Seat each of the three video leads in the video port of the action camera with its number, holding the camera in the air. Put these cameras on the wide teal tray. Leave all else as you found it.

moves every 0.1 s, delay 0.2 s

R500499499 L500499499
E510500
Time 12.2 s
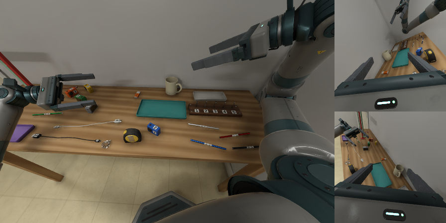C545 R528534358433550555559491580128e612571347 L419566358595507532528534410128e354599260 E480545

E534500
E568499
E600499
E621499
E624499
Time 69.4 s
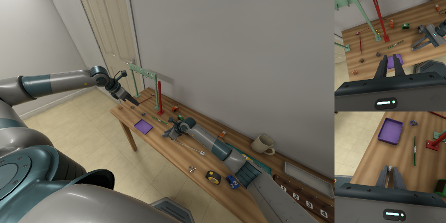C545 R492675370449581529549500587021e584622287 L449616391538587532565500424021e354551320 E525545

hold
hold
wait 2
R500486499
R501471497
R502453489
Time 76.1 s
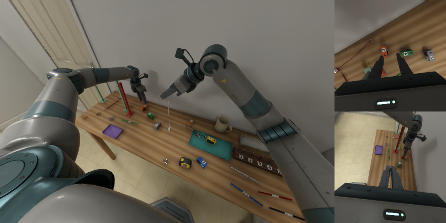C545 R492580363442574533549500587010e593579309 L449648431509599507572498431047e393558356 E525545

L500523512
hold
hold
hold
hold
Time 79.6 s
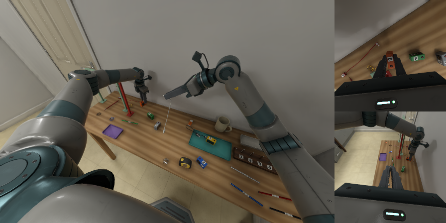C545 R497579361425560528546516588010e598590302 L448652439501600510567507426025e406562362 E525545

R520495495495499524500 L519461490514520503500
R520495494495499524500 L522462488515520503500
R521495494496499524500 L523464486515520503500
R521494494496498524500 L525465485515520503500
R521494495496498524500 L526466484514520502500
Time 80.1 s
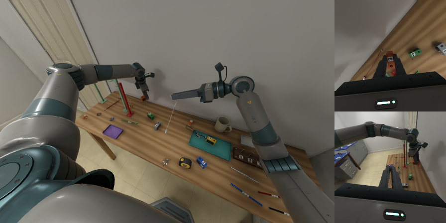C545 R505578360409534523535536587010e602607290 L455637436502595530544526414025e395554358 E525545

R521494495495498524500 L527467484514520503500
R522494496495498524500 L527468483515520503500
R522494495495498524500 L528467483515520503500
R523494495496499524500 L528467482515520503500
R523493495496499524500e474529481 L529467482515520503500
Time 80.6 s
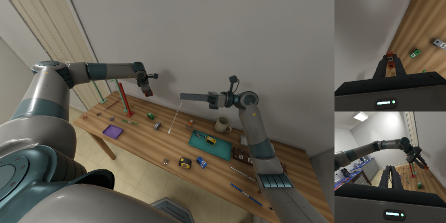C545 R514576359402503520519550584010e599622279 L465624431509588548517546413025e389550354 E525545

R524493496495499525500e473527484 L529467482515520503500
R525492497495498525500e472524486 L529467482515520503500e494493496
R525492497495498524500 L529468482515521503500e494494496
R525492498496498524500 L529467482515521503500e495492496
R525491498496498524500 L529467481515520503500
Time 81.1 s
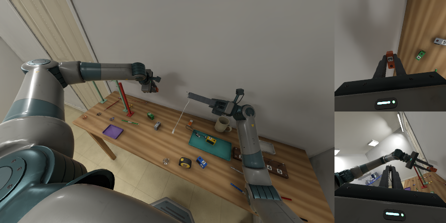C545 R523573358406471519498559581010e590633271 L477611424521577561491563423025e385547352 E525545

R526491499496498524500 L529467480515520503500
R526488501495498524500 L530467480515520503500
R524486504495499523500 L530467480515520503500
R519482508497499518500 L530467480515520502500
R513480511498500512500 L529467479515520502500
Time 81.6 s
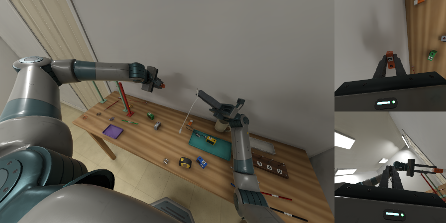C545 R533570358420444519476560577010e579639267 L488598417536564568469577444025e382545350 E525545

R508479513 L529467479515521503500
R504482512 L530467479515521503500e500494499
R502487508 L530467479515520503500e501492500
L530467478515520503500e501492500
L529467477516520503500e502492500
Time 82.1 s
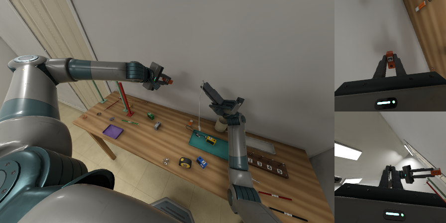C545 R538563363428434520468558575010e574639270 L500585410553552567453584472025e381543349 E525545

L529467477516521503500e502493500
L529468477515521503500e501491500
L529468477515520502500e504488501
L529468477515520502500e506488502
L529468476515520503500e505485502
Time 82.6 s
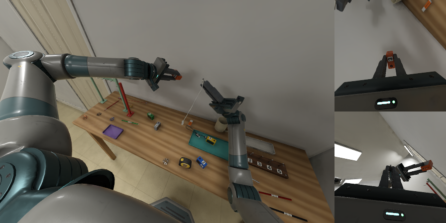C545 R538562364428434521468558575010e574638272 L512573401569541559446584505025e381540349 E525545

L529468476515520503500e508485503
L529469476515520503500e508482503
L528468476515520503500e511479503
L528469475515521503500e512473502
L528470473516521503500e515470502
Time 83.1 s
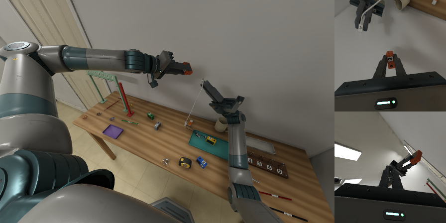C545 R538562364428434521468558575010e574638272 L523561393583533546449578537025e384534349 E525545

L528471472516520502500e516465501
L527475469515520502500e518462500
L525480468514519503500e519462499
L519493468511515503500e514481502
L511505471508509502500e507500504
